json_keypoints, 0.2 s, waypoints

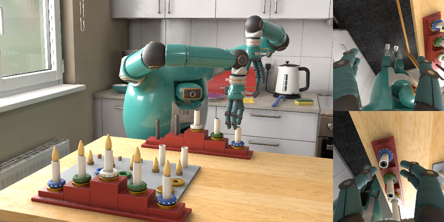R 478 -73 126, -1 1 -100, 40 -92 -1, 52, tips 0 -35 145, 12 34 146, -12 34 147. L 350 155 251, 1 0 -100, 19 -98 0, 126, tips 0 75 145, 12 -74 147, -12 -74 147. Base. Camera 1485 -1167 467, -78 60 -20, 61 79 1
{"right": {"points": [479.6, -73.5, 246.0, 463.9, -39.5, 126.4, 492.5, -105.9, 125.6], "thumb": [0.0, -35.3, 145.3], "index": [11.5, 33.9, 146.5], "middle": [-11.5, 34.2, 146.6]}, "left": {"points": [348.3, 155.4, 370.8, 364.0, 83.5, 251.2, 335.8, 226.8, 250.5], "thumb": [0.0, 75.1, 145.4], "index": [11.5, -74.1, 146.5], "middle": [-11.5, -74.1, 146.5]}, "base": [0.0, 0.0, 0.000]}

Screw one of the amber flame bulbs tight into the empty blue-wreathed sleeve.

{"right": {"points": [473.3, -109.3, 262.0, 456.9, -74.5, 142.4, 486.3, -142.8, 141.6], "thumb": [0.0, -36.4, 145.5], "index": [11.5, 35.1, 146.7], "middle": [-11.5, 35.3, 146.8]}, "left": {"points": [348.3, 154.8, 370.7, 364.0, 82.9, 251.0, 335.8, 226.3, 250.4]}, "base": [0.0, -0.1, 0.000]}
